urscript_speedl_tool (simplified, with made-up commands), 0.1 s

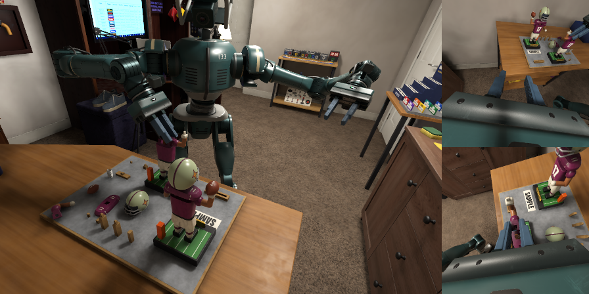R -120 309 555, 58 77 -28, -43 0 -90, 17. L 363 244 620, -58 54 -61, -72 1 69, 40. Base. Camera 1306, 4 51 86, 100 -7 0

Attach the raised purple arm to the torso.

right: speedl(in_tool([-0.015, -0.001, 0.017, 0.00, 0.00, 0.00]), a=5)
right: rq_move(255)
left: speedl(in_tool([0.000, 0.000, 0.000, 0.00, 0.00, 0.00]), a=5)
left: rq_move(163)
set_base([0.000, 0.000, 0.00])
